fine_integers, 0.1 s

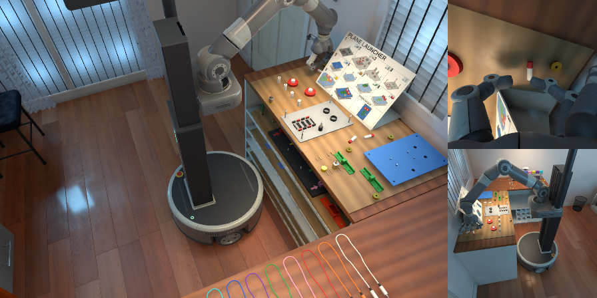R 692 162 857, 3 1 -100, 96 27 4, 31, tips 0 -30 158, 30 125 157, 0 25 160, -30 125 157. Base. Camera -220 -1150 1955, 16 63 -76, 95 -31 -5
69176,16236,85734,18821,24929,496,3107,0,-2979,15763,3034,12495,15662,0,2458,16035,-3034,12495,15662,0,0,0

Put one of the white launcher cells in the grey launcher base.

71009,16564,84417,19178,24504,566,2884,0,-2579,15763,3034,12501,15649,0,2358,16035,-3034,12500,15649,-2,0,-1
